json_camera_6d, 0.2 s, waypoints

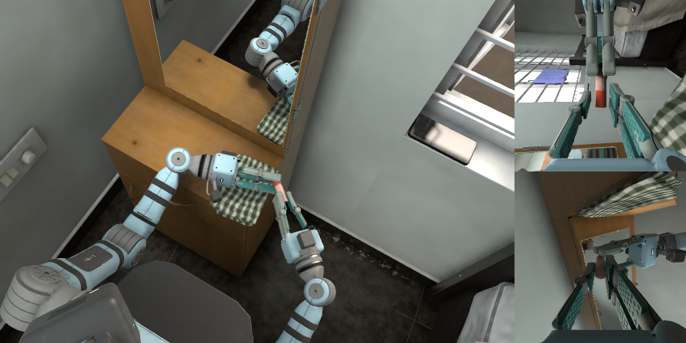R 65 71 1204, -33 -87 38, -92 21 -33, 16. L 36 23 1220, 98 21 6, -14 43 89, 30. Camera 1226, 5 -41 -91
{"right": {"position": [0.065, 0.071, 1.204], "rotation": [-0.211, 0.455, 0.865, -0.920, 0.206, -0.333], "gripper": 0.016}, "left": {"position": [0.036, 0.023, 1.220], "rotation": [-0.163, 0.879, -0.448, -0.144, 0.428, 0.892], "gripper": 0.030}}

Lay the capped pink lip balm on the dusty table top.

{"right": {"position": [0.079, 0.063, 1.211], "rotation": [-0.255, 0.494, 0.831, -0.925, 0.127, -0.359], "gripper": 0.000}, "left": {"position": [0.052, 0.017, 1.228], "rotation": [-0.057, 0.865, -0.498, -0.196, 0.479, 0.855], "gripper": 0.030}}
